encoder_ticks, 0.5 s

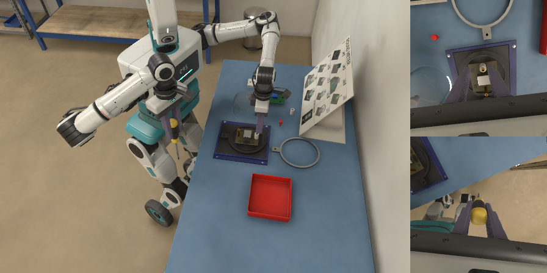R joints 137 59 -93 112 -52 114 -113, 320 -270 288, 0 0 -100, -11 -99 0, 29. L joints 110 21 -104 91 -71 84 -89, 468 70 101, 0 1 -100, 41 -91 -1, 41. Torso joints 323. Base. Camera 852 -764 1057, -42 52 -75, 81 59 -5
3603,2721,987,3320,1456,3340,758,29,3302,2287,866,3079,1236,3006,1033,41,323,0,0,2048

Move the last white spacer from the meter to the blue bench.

3603,2721,987,3320,1457,3340,758,0,3293,2269,868,3077,1231,2995,1048,41,323,0,0,2048
